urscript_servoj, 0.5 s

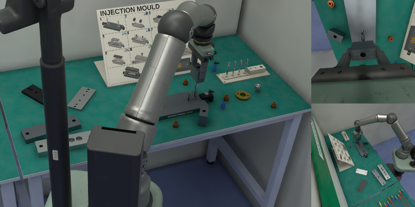R joints 21 38 7 78 -5 65 -133, 618 -172 153, 0 -1 -100, 87 49 -1, 58. Torso joints 470. Base. Camera -941 -138 1173, 79 6 -61, 12 -99 7
servoj([0.3598, 0.6590, 0.1188, 1.3610, -0.0925, 1.1279, -2.3136])
rq_move(121)
set_torso([0.470])
set_base([0.000, 0.000, 0.0000])

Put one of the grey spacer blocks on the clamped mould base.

servoj([0.3416, 0.7021, 0.0887, 1.4089, -0.0793, 1.0349, -2.3207])
rq_move(144)
set_base([0.000, 0.000, 0.0001])
